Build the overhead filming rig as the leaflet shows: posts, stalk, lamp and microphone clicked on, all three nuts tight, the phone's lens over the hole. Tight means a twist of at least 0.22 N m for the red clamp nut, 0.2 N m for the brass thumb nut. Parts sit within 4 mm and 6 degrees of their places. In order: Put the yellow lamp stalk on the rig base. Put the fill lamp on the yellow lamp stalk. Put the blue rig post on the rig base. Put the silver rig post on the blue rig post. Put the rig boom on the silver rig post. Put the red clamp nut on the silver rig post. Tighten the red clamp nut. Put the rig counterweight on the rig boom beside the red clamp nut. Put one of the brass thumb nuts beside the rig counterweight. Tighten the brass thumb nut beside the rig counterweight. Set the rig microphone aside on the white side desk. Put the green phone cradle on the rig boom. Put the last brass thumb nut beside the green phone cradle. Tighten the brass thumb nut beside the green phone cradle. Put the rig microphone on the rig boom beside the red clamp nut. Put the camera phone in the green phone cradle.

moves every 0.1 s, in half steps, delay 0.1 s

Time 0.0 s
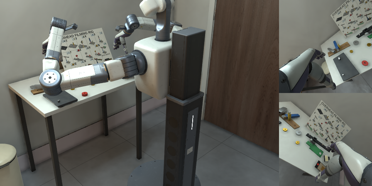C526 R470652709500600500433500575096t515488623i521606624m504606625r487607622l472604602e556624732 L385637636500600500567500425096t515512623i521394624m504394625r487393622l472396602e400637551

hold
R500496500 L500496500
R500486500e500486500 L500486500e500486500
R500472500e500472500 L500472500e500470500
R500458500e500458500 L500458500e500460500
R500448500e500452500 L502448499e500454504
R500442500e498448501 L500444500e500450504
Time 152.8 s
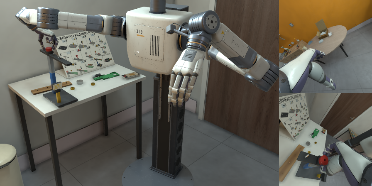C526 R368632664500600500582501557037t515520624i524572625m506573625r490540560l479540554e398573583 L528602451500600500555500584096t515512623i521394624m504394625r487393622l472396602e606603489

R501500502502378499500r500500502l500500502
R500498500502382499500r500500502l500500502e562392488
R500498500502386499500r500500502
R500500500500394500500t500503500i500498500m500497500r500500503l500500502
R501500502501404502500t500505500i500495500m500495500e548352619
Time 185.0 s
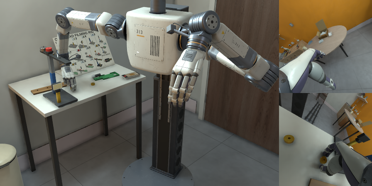C526 R390707686500600500545500411035t515522624i523572625m506572625r490540566l478539560e398591669 L528602451500600500555500584096t515512623i521394624m504394625r487393622l472396602e606603489

Rt500504500i500495500m500495500
Ri500495500m500495500
Rt500504500i500495500m500495500
Rt500504500i500495500m500495500
Rt500504500i500495500m500495500
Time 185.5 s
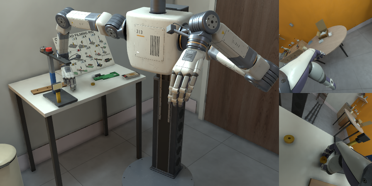C526 R390707686500600500545500411023t515526624i523565625m506565625r490540566l478539560e398591669 L528602451500600500555500584096t515512623i521394624m504394625r487393622l472396602e606603489

Rt500499500i500497500m500499500
Rt500508498i500496499m500497498r500500499l500500499
Rt501518495i499493498m500493497r500500497l501500497
R500498500t502525492i498490496m499490495
R500480500t501516495i499493497m499493497r500500497l501501497
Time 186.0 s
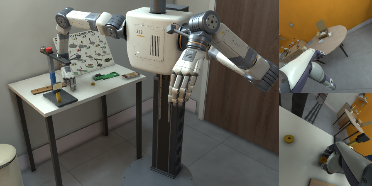C526 R390707686500600500545500411019t515529624i524563626m507563625r490540564l479539558e398591669 L528602451500600500555500584096t515512623i521394624m504394625r487393622l472396602e606603489

R500462500t501514496r500500497l501500497
R500454500r500500497
R500462500r500500497l500500498
R500478500t501515496m500492497r500500497l500500498
R500492500t502518495i498492498m500491497l500500498
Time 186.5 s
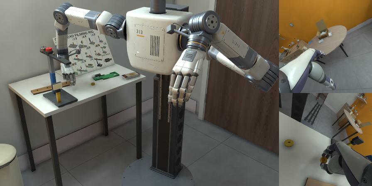C526 R390698686500600501545501411018t515529624i524562625m506563625r491540560l479540554e397585666 L528602451500600500555500584096t515512623i521394624m504394625r487393622l472396602e606603489

Rt502520493i498491497m500490496r500501497l500501498
Rt502521493i498490497
Rm500489495l500501499
R498486501498494501500r499501499l500501499
R492460503498484501500
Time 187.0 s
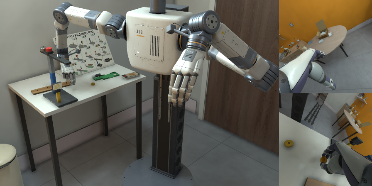C526 R390698686500600500545500411018t515530624i523563625m506563625r491541557l479541552e396584665 L528602451500600500555500584096t515512623i521394624m504394625r487393622l472396602e606603489

R487424505498472501500
R481394507496460501500t501517494i499491497m499491496r500502499
R479376508497452503500t501515496i499492498m499492497
R477370508497450503500t502517494i499491497m500491496
R475368507498450501500t502520494i498490497m500490496
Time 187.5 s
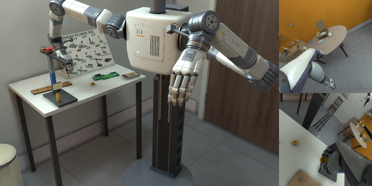C526 R386675687498600498570500429018t515529624i524562625m506563625r490543556l478541551e395571657 L528602451500600500555500584096t515512623i521394624m504394625r487393622l472396602e606603489

R470368507500450500500t502521493
R465368502502448499500
R461372497502448499500
R453376489501446497500e514446452
R444386480501444497500e513456455
